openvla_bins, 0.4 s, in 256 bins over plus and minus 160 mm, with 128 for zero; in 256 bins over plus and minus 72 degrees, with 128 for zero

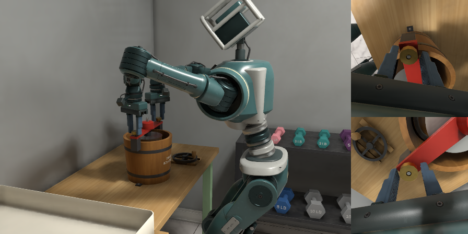R -81 3 1691, 1 97 23, -76 16 -64, 38. L -162 55 1472, 1 97 23, -74 -14 66, 38. Base. Camera 634, -1 -97 -23

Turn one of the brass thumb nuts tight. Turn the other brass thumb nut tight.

128 128 127 127 84 118 88 128 128 128 128 84 118 88 128 128 128
